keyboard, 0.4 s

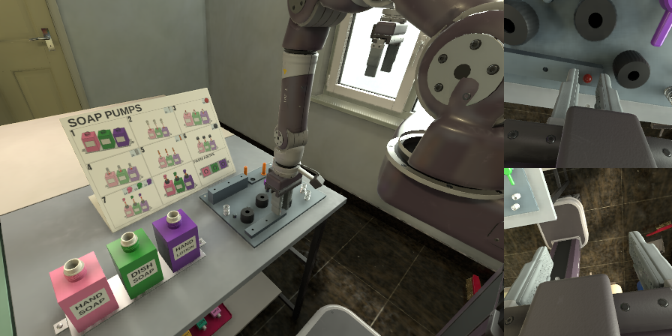R 380 157 783, 0 100 0, 73 0 68, 94. L 103 487 540, 0 100 0, 74 0 67, 24. Base. Camera 519, 3 55 83, 100 -5 0

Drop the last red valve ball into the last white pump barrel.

L> d1 f7
